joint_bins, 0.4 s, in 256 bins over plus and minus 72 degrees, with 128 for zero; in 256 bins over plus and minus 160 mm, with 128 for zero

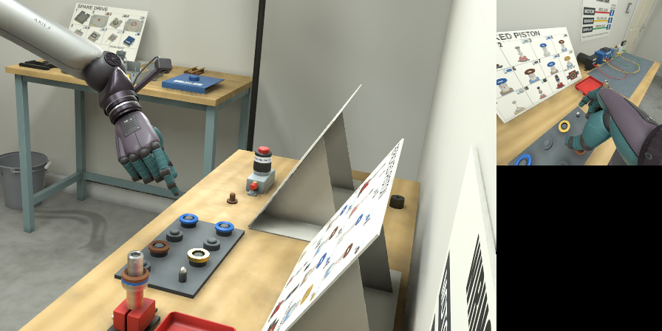R joints -38 37 -57 102 -23 48 140, 521 -202 164, 43 -32 -84, -57 -82 2, 44, tips 15 6 125, 15 87 125, 6 43 74, -10 40 66, -21 40 59. Torso joints 663. Base. Camera -58 -939 536, 68 65 -34, 71 -70 8

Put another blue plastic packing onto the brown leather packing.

130 142 138 119 130 117 129 117 128 128 128 128 128 128 128 128 128 128 128 128 128 128 128 128 128 128 128
